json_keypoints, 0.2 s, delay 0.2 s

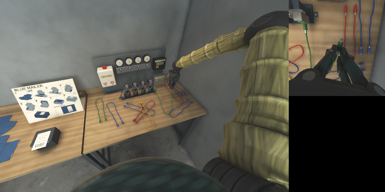R 794 -505 146, 10 -3 -99, -24 -97 0, 12. Base. Head -17 44. Camera 128 -25 759, 69 -21 -69, -29 -96 0
{"arm": {"points": [782.0, -500.9, 265.0, 798.4, -488.9, 145.6, 790.5, -520.3, 145.8]}, "base": [0.0, 0.0, 0.000], "head": [-0.295, 0.767]}

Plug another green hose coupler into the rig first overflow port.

{"arm": {"points": [877.4, -508.3, 218.6, 892.3, -498.7, 99.5, 892.8, -519.0, 99.7]}, "head": [-0.294, 0.767]}
